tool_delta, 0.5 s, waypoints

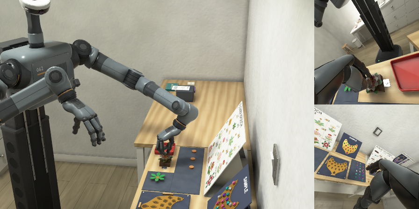R -251 611 1215, 0 100 0, 84 0 -55, 96, tips 17 -13 122, 29 106 123, 6 107 125, -18 107 121. L 24 903 1618, 0 100 0, 97 0 25, 6, tips 17 -35 124, 25 -58 125, 6 -59 125, -13 -40 66. Base. Camera 967, -1 38 92, 100 2 0

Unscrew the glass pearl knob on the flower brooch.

R500500500 L500498501499501424494t501494498i500504499m500502499r500499494 B500500500
